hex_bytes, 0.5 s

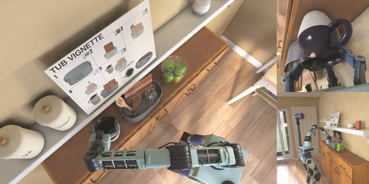R -184 989 177, 2 75 66, -100 0 3, 114. Base. Camera 1154, 0 93 36, 100 0 0

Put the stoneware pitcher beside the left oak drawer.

80D8008307FE7F57FF009800800800
